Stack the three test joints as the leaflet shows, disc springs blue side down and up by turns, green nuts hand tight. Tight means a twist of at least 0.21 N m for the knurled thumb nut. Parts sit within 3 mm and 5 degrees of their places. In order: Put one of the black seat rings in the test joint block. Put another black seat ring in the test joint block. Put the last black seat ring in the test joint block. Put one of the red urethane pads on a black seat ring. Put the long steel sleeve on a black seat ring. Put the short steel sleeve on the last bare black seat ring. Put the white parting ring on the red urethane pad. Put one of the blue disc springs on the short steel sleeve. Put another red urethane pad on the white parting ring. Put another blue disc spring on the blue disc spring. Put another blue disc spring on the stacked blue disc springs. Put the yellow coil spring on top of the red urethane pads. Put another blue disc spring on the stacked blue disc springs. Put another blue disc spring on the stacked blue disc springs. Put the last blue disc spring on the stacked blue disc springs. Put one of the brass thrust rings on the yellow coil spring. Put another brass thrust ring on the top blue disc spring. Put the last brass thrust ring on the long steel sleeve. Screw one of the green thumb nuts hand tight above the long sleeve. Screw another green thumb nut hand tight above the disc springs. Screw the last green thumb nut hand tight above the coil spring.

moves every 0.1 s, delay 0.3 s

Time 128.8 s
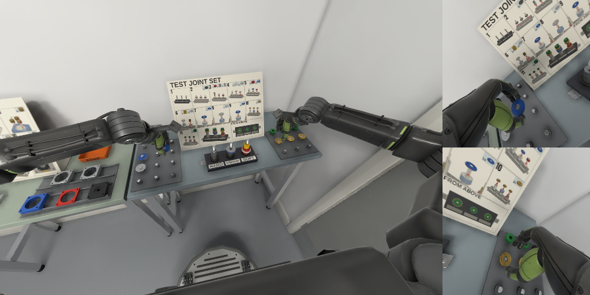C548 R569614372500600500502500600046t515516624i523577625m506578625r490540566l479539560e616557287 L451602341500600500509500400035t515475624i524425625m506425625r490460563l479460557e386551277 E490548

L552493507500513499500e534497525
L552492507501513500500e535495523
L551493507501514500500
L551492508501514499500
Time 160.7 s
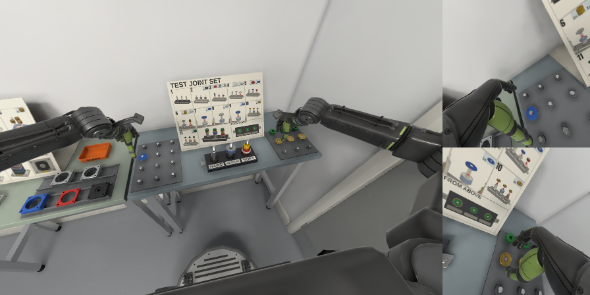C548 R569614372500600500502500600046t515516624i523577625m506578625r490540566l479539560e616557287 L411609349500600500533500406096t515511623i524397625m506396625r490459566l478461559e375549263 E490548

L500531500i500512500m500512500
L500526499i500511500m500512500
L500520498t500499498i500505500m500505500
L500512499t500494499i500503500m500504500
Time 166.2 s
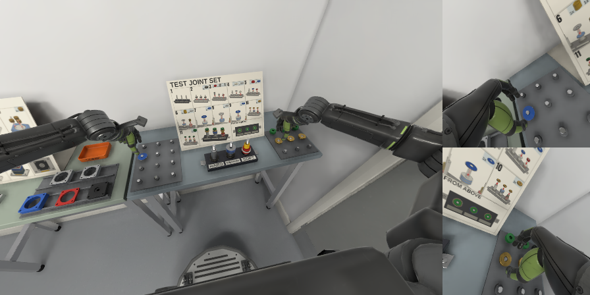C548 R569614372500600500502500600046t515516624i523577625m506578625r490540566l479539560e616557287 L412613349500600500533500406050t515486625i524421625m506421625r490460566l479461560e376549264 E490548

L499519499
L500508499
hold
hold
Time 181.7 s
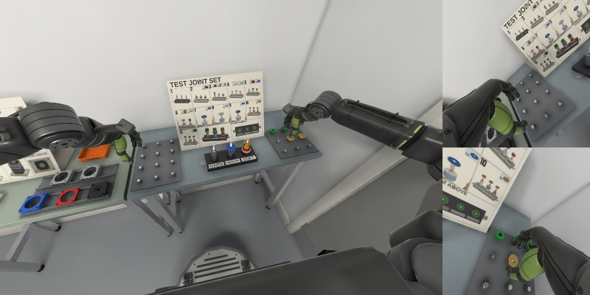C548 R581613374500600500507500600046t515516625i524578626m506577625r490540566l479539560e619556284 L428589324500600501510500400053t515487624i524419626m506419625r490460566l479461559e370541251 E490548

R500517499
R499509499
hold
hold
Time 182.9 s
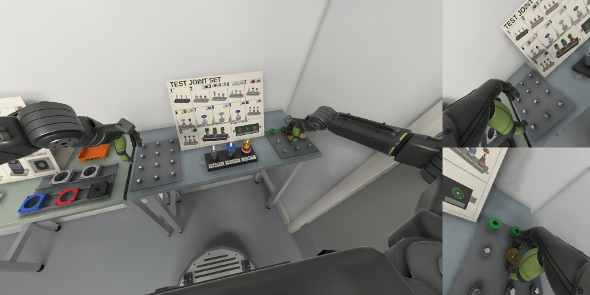C548 R585625376500600500511500599045t515517625i524577626m506577625r490540566l479539560e618559285 L428589324500600501510500400053t515487624i524419626m506419625r490460566l479461559e370541251 E490548

Rt500505500i500494500m500494500
Rt500505500i500494500m500495500
Rt500500499i500499500
Rt500507499i499496499m500497499l500500499
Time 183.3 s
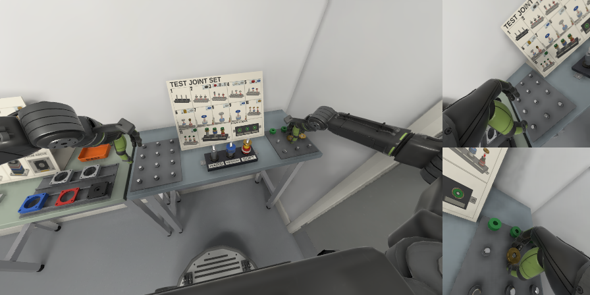C548 R585625376500600500511500599032t515523625i524569626m506570626r490540566l479539560e618559285 L428589324500600501510500400053t515487624i524419626m506419625r490460566l479461559e370541251 E490548

Rt501513497i499494498m500495498r500500497l500500497
Rt501517496i499492498m500494497l501500497
R500493499r500500497
R500483499t501516496i499492498m500493498r500500497l501501497
R499470499i499491498
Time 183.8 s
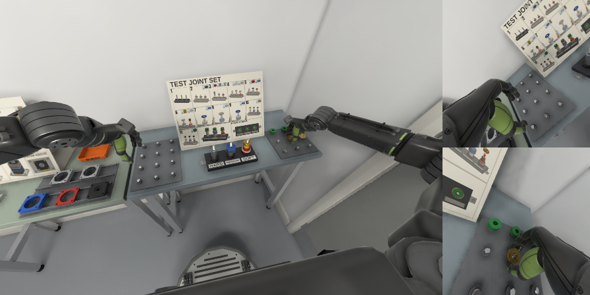C548 R585625376500600500511500599029t515524625i524568626m506568626r490540564l479539558e618559285 L428589324500600501510500400053t515487624i524419626m506419625r490460566l479461559e370541251 E490548

R498459499r500500497
R490457496500499500500r500501497l500500498
R477461491499496500500
R465472487499493500500r500501497l500500498
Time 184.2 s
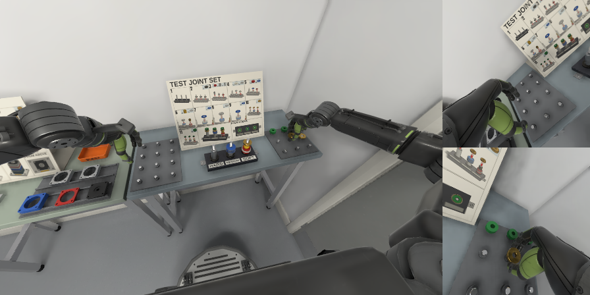C548 R585616376500600500511500599029t515525624i524568626m506568626r490540561l479540555e619557284 L428589324500600500510500400053t515487624i524419626m506419625r490460566l479461559e370541251 E490548

R456483485500490500500e495494508
R451490483500488500500e494495509
R450492482500488500500t502515496m500492497r500501499l500501499e492496512
R451493482500488500500
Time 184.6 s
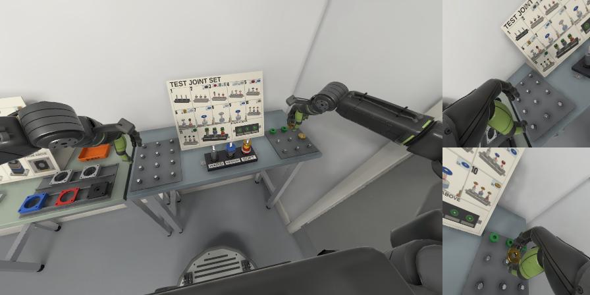C548 R574602372500600500503500600029t515525624i524568626m506568626r490541558l479540553e618554285 L428589324500600501510500400053t515487624i524419626m506419625r490460566l479461559e370541251 E490548

R451493482500488500500
R451492482500487500500r499501499l500501499
R451493481500487500500
R450493482500487501500
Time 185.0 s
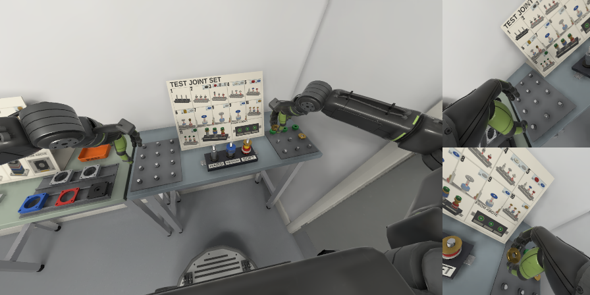C548 R552599365500600500485500599029t515524624i524568626m507568625r490542557l478541552e614553291 L428589324500600500510500400053t515487624i524419626m506419625r490460566l479461559e370541251 E490548

R451493482500488501500
R452493482500489500500e475497522
R452494482500492500500e474495522
R459501484500495500500e475499519
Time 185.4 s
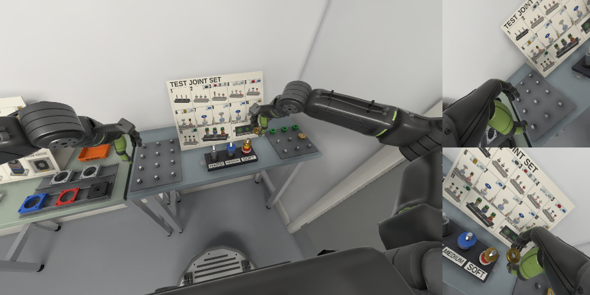C548 R531597357500600500466500594028t515524624i524568626m507568625r489543556l478542551e606553299 L428589324500600501510501400053t515487624i524419626m506419625r490460566l479461559e370541251 E490548

R473513489e481506513
R486517494499499501500
R495512497
R500504499
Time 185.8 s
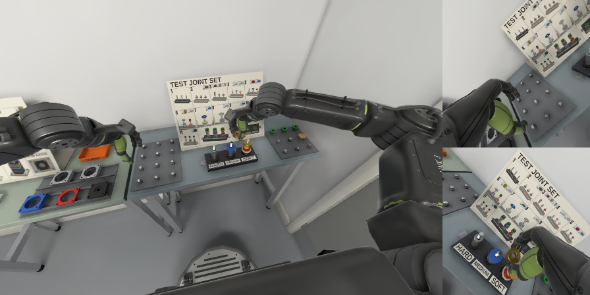C548 R512597351501600500457500590028t515524624i524568626m507568625r489543556l478542551e597553307 L428590324500600501510500400053t515487624i524419626m506419625r490460566l479461559e371541251 E490548

hold
hold
hold
hold
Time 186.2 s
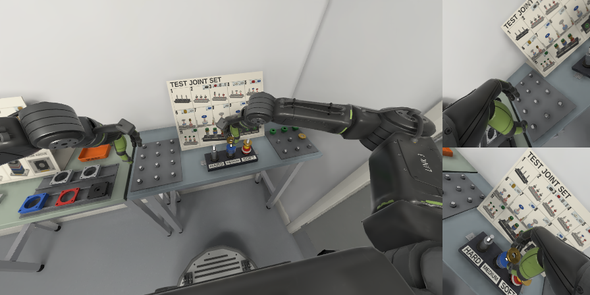C548 R510601350500600500456500590028t515524624i524568626m507568625r489543556l478542551e595555308 L428589324500600501510500400053t515487624i524419626m506419625r490460566l479461559e371541251 E490548

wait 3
R501500499
R502500500
R502501500
R501502499 L501499499
R500503499
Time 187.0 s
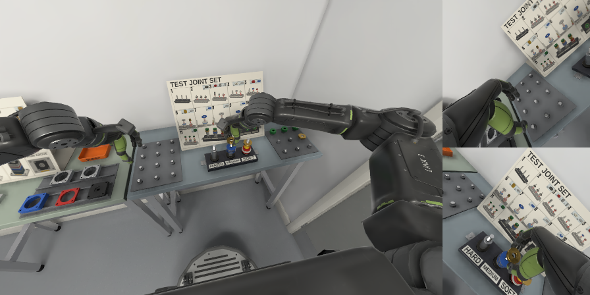C548 R510602350500600500456500590028t515524624i524568626m507568625r489543556l478542551e596555307 L428589324500600501510500400053t515487624i524419626m506419625r490460566l479461559e371541251 E490548

R500505499
R500512499
R501518499501500500500
R501513499
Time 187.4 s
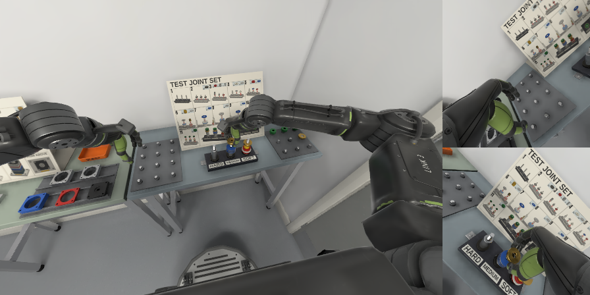C548 R510604350500600499456500590028t515524624i524568626m507568625r489543556l478542551e596556307 L428589324500600501510501400053t515487624i524419626m506419625r490460566l479461559e371541251 E490548

hold
hold
hold
R500500499t501509498i499495499m500496499
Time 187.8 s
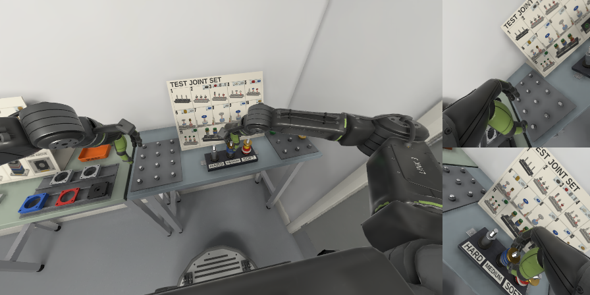C548 R510609350500600500456500590028t515524624i524568626m507568625r489543556l478542551e596559307 L428589324500600501510500400053t515487624i524419626m506419625r490460566l479461559e371541251 E490548

Rt500502500i500499500m500499500
Rt500498500i500502500m500502500
R500496499t500497500i500504500m500504500
R500484499t500493500i500509500m500508500r500499501l500499501
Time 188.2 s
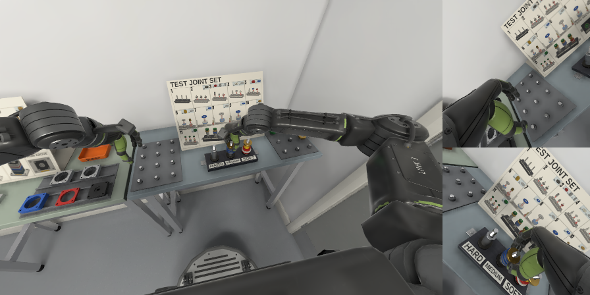C548 R510609350500600500456500590030t515523624i524568626m507568625r489543556l478542551e596559307 L428589324500600501510501400053t515487624i524419626m506419625r490460566l479461559e371541251 E490548

R503472500t500492500i500509500m500508500r501497503
R514468504t500496500i500505500r500498506l501498505e509482495
R527472508500501500500m500502500r500499505l501499504
R541485512500505500500l501498504
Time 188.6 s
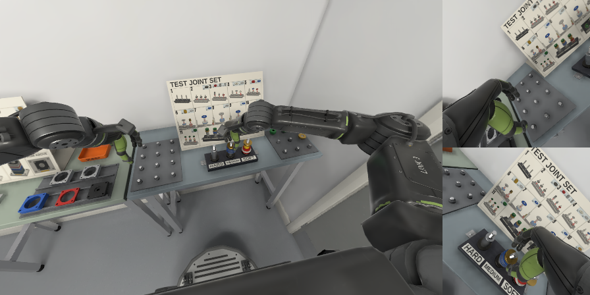C548 R511603350500600500456500590044t515517625i524576626m507575626r490541557l478541552e596556307 L428589324500600500510500400053t515487624i524419626m506419625r490460566l479461559e371541251 E490548

R549497515499508500500r500500502l501499503
R552504517499511500500r500500502
R552505517500513500500r500500502
R552507516501513499500r500500502l500500502
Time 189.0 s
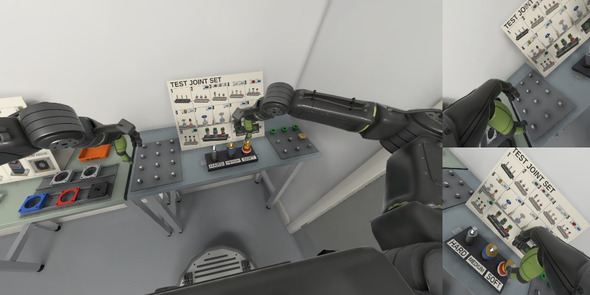C548 R526596355500600500462500593046t515516624i524578626m507577625r490540562l479539556e606553300 L428589324500600501510501400053t515487624i524419626m506419625r490460566l479461559e371541251 E490548

R551509516500513499500r500500502e517500481
R551511516500513500500e514498483
R550511516501513500500r500500501
R550511516501513499500
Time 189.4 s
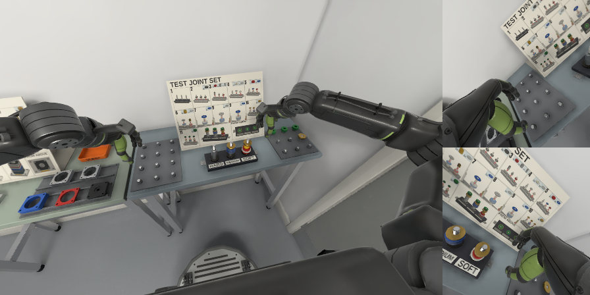C548 R549600363500600500481500598046t515516624i524578626m507577625r490540565l479539559e614554291 L428589324500600501510501400053t515487624i524419626m506419625r490460566l479461559e370541251 E490548

R550511516500513499500
R550511516500513500500
R550512515500513500500
R550511515501512500500
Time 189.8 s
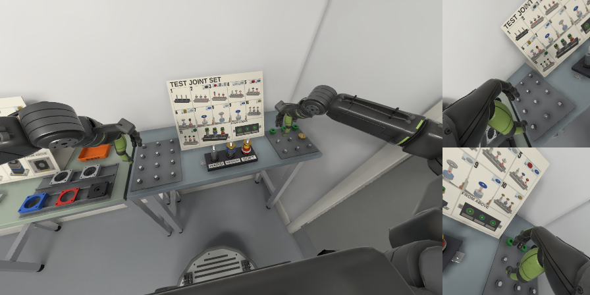C548 R570605370500600500500500600046t515516624i524578626m507577625r490540566l479539559e618554285 L428589324500600501510501400053t515487624i524419626m506419625r490460566l479461559e370541251 E490548

R548512515501510499500
R540518512500506499500
R528525508
R514527504e498503502
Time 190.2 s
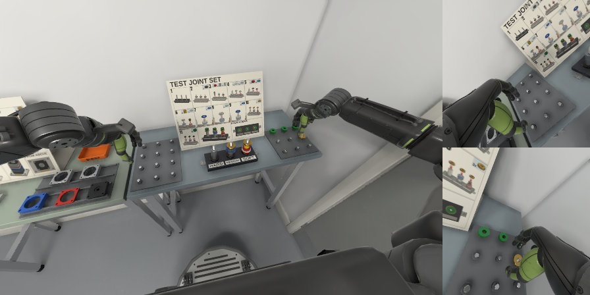C548 R592611377500600500518500598046t515516624i524578626m507577625r490540566l479539559e620556283 L428589324500600501510501400053t515487624i524419626m506419625r490460566l479461559e370541251 E490548

R504525501
R500516499
R499508498
R499502499
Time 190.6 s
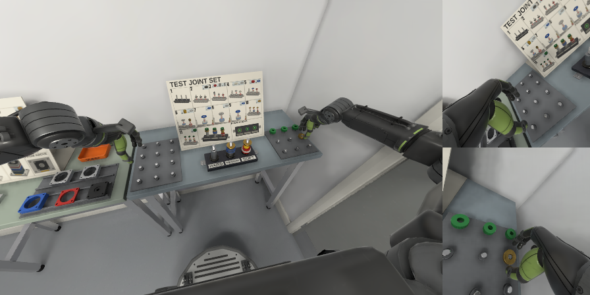C548 R600622379500600499519501598046t515516624i524578626m507577625r490540566l479539559e618558284 L428589324500600501510501400053t515487624i524419626m506419625r490460566l479461559e370541251 E490548

hold
hold
hold
hold
